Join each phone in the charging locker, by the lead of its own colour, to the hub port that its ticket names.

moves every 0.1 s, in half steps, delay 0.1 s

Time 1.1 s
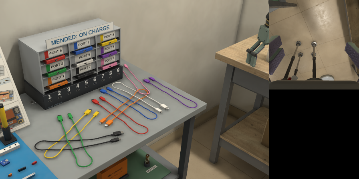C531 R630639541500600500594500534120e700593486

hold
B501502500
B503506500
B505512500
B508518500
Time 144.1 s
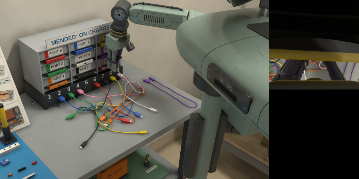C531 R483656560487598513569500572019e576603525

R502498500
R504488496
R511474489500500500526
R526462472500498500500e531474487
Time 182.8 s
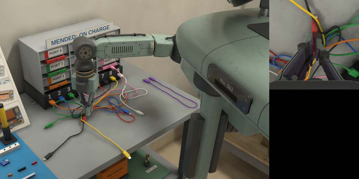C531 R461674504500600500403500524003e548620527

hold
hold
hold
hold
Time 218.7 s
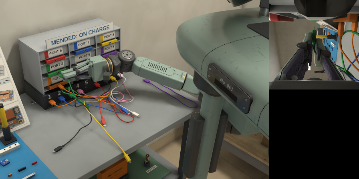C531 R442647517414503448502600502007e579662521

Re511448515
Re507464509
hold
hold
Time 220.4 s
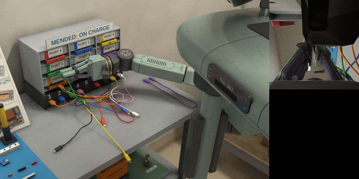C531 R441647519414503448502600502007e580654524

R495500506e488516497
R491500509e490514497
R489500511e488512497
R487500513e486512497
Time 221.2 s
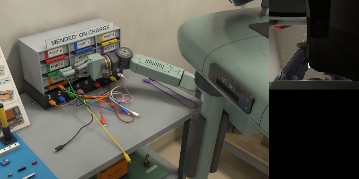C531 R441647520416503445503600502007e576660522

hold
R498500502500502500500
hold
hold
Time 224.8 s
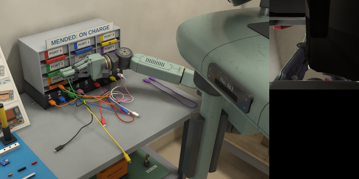C531 R441647520416503446503600502007e577657523

R500502500e502510496
Re498512496
R498502504e492514497
R495502506e488512497
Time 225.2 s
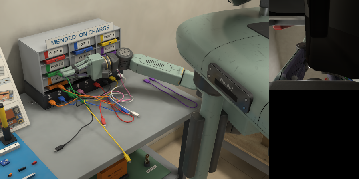C531 R441647520416503446502600502007e577659523

R493502509e488514495
R491502511e488512497
R489502513e486512497
R485502515e486510497
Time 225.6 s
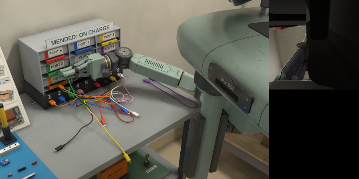C531 R441647520417503444503600502007e575661522

R483502517
R498502502500500500500
R498502502500504500500
hold
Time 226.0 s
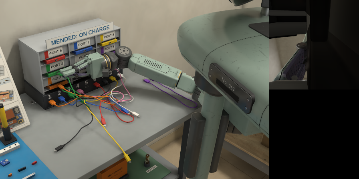C531 R441647520418504443503600502007e573663521

hold
hold
hold
R500502500500506500500
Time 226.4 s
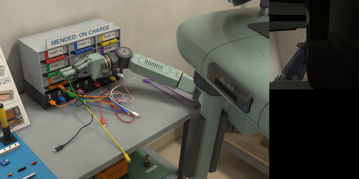C531 R441647520417503444503600502007e574663521

R502502498
R504504496500508502500
R504504494498512504500
R504502496498510504500
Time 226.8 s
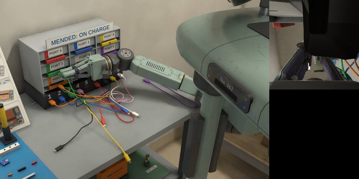C531 R441647519414502449501600502007e576664520

R502502498
hold
hold
Re502490504
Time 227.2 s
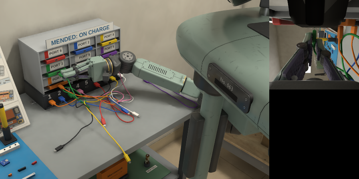C531 R442647519413501451500600502007e579667519

Re509472511
Re513456517
Re513452517
Re511452515
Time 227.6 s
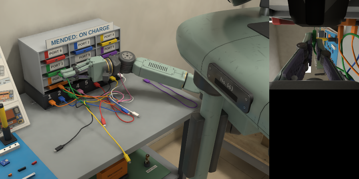C531 R442647519413501451500600502007e580661521

Re509456513
hold
hold
hold
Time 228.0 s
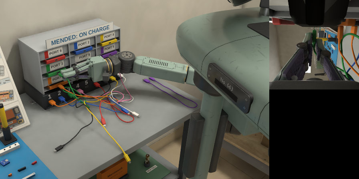C531 R442647519413501451500600502007e582653524

hold
R498498500
Re496508498
R496498502e494514496
R494500504e492514497
R493500507e488510499
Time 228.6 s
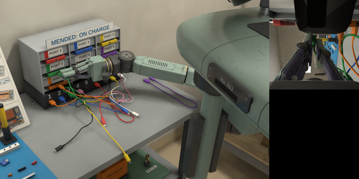C531 R441647519413501451500600502007e581655523

R493500509e492514497
R491500511e488514497
R489500515e488514497
R485500517500504500500e486514497
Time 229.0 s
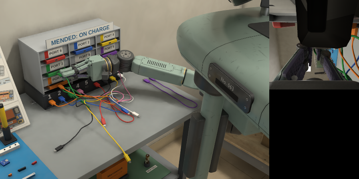C531 R441647519414501449500600502007e579657523

R484500519e486510499
Re490506499
R498502500500502500500e502498500
Re504494502
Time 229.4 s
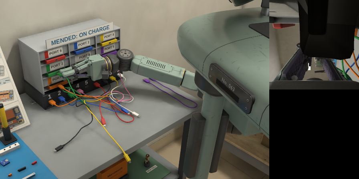C531 R441647520415502448501600502007e578659522

hold
R496502502500500500500
hold
hold
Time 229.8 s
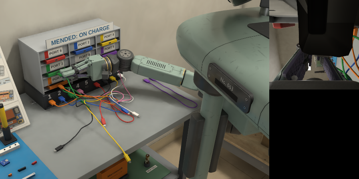C531 R441647519415501448501600502007e578659523

R498502502
Re500506498
R500502504
Re496516494
R500502506
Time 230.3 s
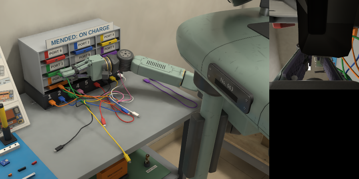C531 R441647519415501448500600502007e578660522

R498502506e496514494
Re496512496
R499502508
hold
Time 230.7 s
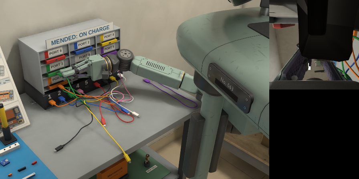C531 R441647520415501448501600502007e577663521

hold
Re506488504
Re511472509
Re513460513
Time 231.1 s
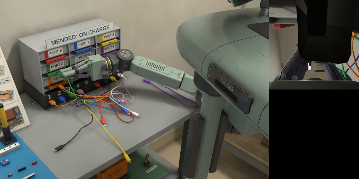C531 R441647520415501447500600502007e577662521

Re513460513
hold
hold
hold
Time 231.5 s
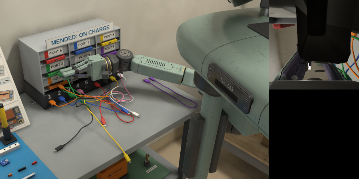C531 R441647520415501447500600502007e578656524

R498502506500506498500
R498504502500514498500
R498504500500520500500e527508492
R498504500500520500500e525514490
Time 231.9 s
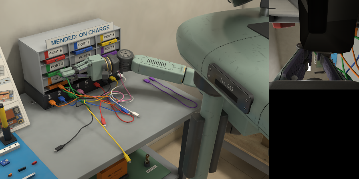C531 R441647519413502451501600502007e580655523

R498502502500516500500
R496502506e506510496
R495502510e496512496
R493502513e492512497
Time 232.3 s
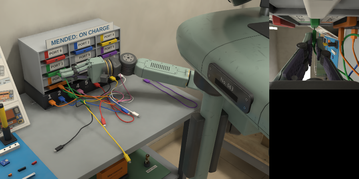C531 R441647518409501460501600502007e584658522

R489502515e488510499
R487502517e488512499
R486502519e486510499
R484502519e486512497
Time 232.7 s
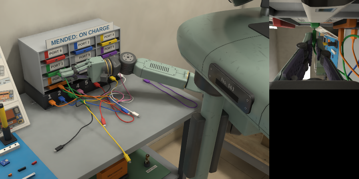C531 R440647519409502458501600502007e582661521

R498502500500500500500e502500500
R504502498500502500500
hold
hold
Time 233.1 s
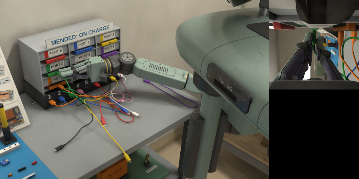C531 R440647520409501459500600502007e582661521

hold
hold
R500500500500500500500
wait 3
R502500500500500500511
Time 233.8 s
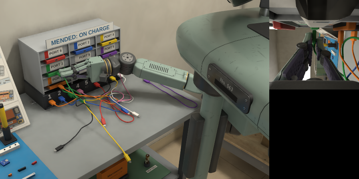C531 R440647520409501459500600502007e582661521

hold
hold
hold
hold
